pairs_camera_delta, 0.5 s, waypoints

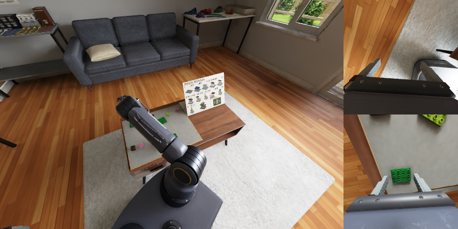R -327 53 950, 0 64 77, 28 74 -62, 70. L -626 495 428, 0 64 77, 66 -58 48, 110. Base. Head -49 50. Camera 1244, 0 -64 -77

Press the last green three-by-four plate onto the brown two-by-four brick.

R: position x=+1 y=+11 z=+13 rotation rx=+0.0 ry=-0.1 rz=+0.3 | L: position x=+0 y=+0 z=+0 | base forward=+0 left=+0 turn_left=+0.0
